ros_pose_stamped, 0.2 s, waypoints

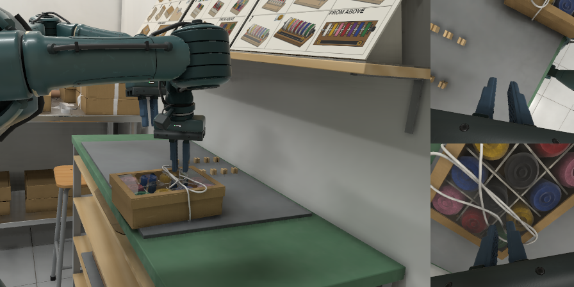R 465 30 99, 12 8 -99, -83 55 -5, 15. L 457 247 162, 5 -25 -97, -97 -22 1, 18. Base. Camera 106 -809 369, 46 86 -22, 89 -45 9
right_pose: {position: {x: 0.4645, y: 0.0303, z: 0.0990}, orientation: {x: -0.474, y: 0.877, z: 0.009, w: 0.071}}
right_gripper: {position: 0.0155}
left_pose: {position: {x: 0.4575, y: 0.2471, z: 0.1618}, orientation: {x: 0.776, y: -0.617, z: 0.099, w: 0.084}}
left_gripper: {position: 0.0183}
base: {forward: 0.0000, left: 0.0000, turn_left: 0.000}

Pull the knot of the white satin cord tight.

right_pose: {position: {x: 0.4639, y: 0.0295, z: 0.1140}, orientation: {x: -0.474, y: 0.878, z: 0.009, w: 0.071}}
base: {forward: 0.0001, left: -0.0001, turn_left: 0.000}
